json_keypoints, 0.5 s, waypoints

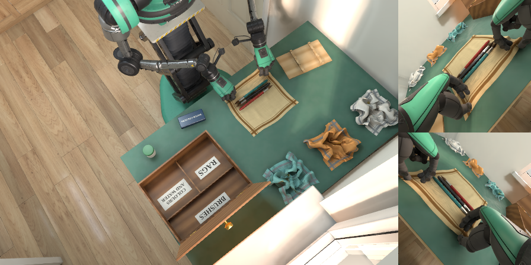R 374 12 815, 1 -1 -100, 97 26 1, 14, tips 15 32 124, 24 62 125, 6 62 125, -10 40 66, -22 39 60. L 375 208 816, 0 1 -100, -96 26 0, 17, tips 15 -32 124, 24 -64 126, 6 -63 125, -10 -40 65, -22 -39 59. Base. Camera 946 -360 2203, -34 11 -93, 59 80 -12
{"right": {"points": [372.9, 12.8, 934.9, 357.3, 7.6, 814.7, 390.6, 16.7, 815.0], "thumb": [15.1, 32.5, 124.0], "index": [23.8, 62.3, 125.2], "middle": [6.4, 61.6, 124.9], "ring": [-9.7, 40.2, 65.9], "little": [-21.6, 38.8, 59.7]}, "left": {"points": [374.6, 206.0, 936.0, 357.1, 212.6, 816.1, 392.5, 203.0, 816.0], "thumb": [14.8, -31.8, 124.4], "index": [24.4, -64.2, 125.8], "middle": [5.9, -62.9, 125.4], "ring": [-9.9, -40.5, 65.5], "little": [-21.6, -38.6, 59.0]}, "base": [0.0, 0.0, 0.000]}

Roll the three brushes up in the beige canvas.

{"right": {"points": [373.5, 13.4, 934.5, 361.8, 9.3, 814.4, 386.8, 16.1, 814.5], "thumb": [15.8, 39.7, 122.1], "index": [23.3, 58.6, 124.2], "middle": [6.4, 58.1, 123.8], "ring": [-10.0, 40.1, 63.9], "little": [-21.0, 38.9, 57.5]}, "left": {"points": [374.7, 206.0, 942.6, 355.5, 213.1, 822.7, 394.1, 202.5, 822.6], "thumb": [14.7, -27.3, 124.5], "index": [23.8, -66.2, 125.6], "middle": [5.9, -66.2, 125.5], "ring": [-9.9, -40.1, 66.1], "little": [-21.4, -38.8, 59.7]}, "base": [0.1, 0.0, 0.000]}
